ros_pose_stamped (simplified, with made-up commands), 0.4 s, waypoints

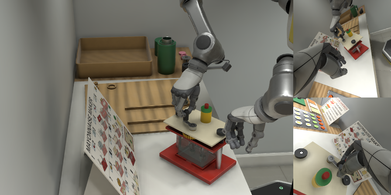R 671 69 185, 4 2 -100, 92 38 5, 3, tips 17 37 121, 19 64 123, 7 49 68, -11 47 60. L 654 359 248, 0 0 -100, -22 98 0, 14, tips 16 -35 134, 25 -66 135, 6 -66 135, -11 -66 131. Base. Camera 1283 1121 925, -36 -80 -49, -91 41 0
right_pose: {position: {x: 0.6712, y: 0.0693, z: 0.1847}, orientation: {x: 0.557, y: 0.830, z: 0.023, w: 0.012}}
right_gripper: {position: 0.0033}
right_thumb: {thumb_x: 0.0175, thumb_y: 0.0367, thumb_z: 0.1213}
right_index: {index_x: 0.0187, index_y: 0.0638, index_z: 0.1231}
right_middle: {middle_x: 0.0069, middle_y: 0.0486, middle_z: 0.0676}
right_ring: {ring_x: -0.0108, ring_y: 0.0469, ring_z: 0.0602}
left_pose: {position: {x: 0.6541, y: 0.3589, z: 0.2476}, orientation: {x: -0.111, y: 0.994, z: 0.000, w: 0.002}}
left_gripper: {position: 0.0141}
left_thumb: {thumb_x: 0.0160, thumb_y: -0.0354, thumb_z: 0.1342}
left_index: {index_x: 0.0245, index_y: -0.0657, index_z: 0.1352}
left_middle: {middle_x: 0.0063, middle_y: -0.0657, middle_z: 0.1353}
left_ring: {ring_x: -0.0112, ring_y: -0.0663, ring_z: 0.1314}
base: {forward: 0.0000, left: 0.0000, turn_left: 0.000}

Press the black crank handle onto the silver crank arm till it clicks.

right_pose: {position: {x: 0.6713, y: 0.0702, z: 0.1793}, orientation: {x: 0.557, y: 0.830, z: 0.023, w: 0.011}}
right_gripper: {position: 0.0000}
right_thumb: {thumb_x: 0.0205, thumb_y: 0.0677, thumb_z: 0.1063}
right_index: {index_x: 0.0256, index_y: 0.0343, index_z: 0.1033}
right_middle: {middle_x: 0.0069, middle_y: 0.0479, middle_z: 0.0683}
right_ring: {ring_x: -0.0108, ring_y: 0.0462, ring_z: 0.0605}
left_pose: {position: {x: 0.6540, y: 0.3590, z: 0.2476}, orientation: {x: -0.111, y: 0.994, z: 0.000, w: 0.002}}
left_gripper: {position: 0.0142}
left_thumb: {thumb_x: 0.0158, thumb_y: -0.0358, thumb_z: 0.1343}
left_index: {index_x: 0.0247, index_y: -0.0658, index_z: 0.1350}
left_middle: {middle_x: 0.0063, middle_y: -0.0655, middle_z: 0.1354}
left_ring: {ring_x: -0.0113, ring_y: -0.0662, ring_z: 0.1314}
base: {forward: 0.0000, left: -0.0001, turn_left: 0.000}
